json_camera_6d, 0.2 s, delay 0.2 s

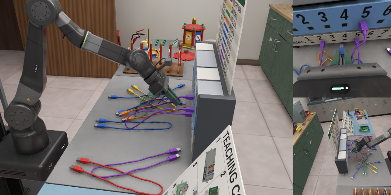R 117 14 1037, 68 68 26, -15 48 -87, 13. Base. Camera 591, 0 -88 -48
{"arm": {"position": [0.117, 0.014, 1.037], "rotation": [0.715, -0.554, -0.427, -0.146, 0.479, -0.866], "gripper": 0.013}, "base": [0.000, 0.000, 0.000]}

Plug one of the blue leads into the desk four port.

{"arm": {"position": [0.130, 0.031, 1.028], "rotation": [0.713, -0.556, -0.427, -0.145, 0.479, -0.866], "gripper": 0.000}, "base": [0.000, 0.000, 0.000]}
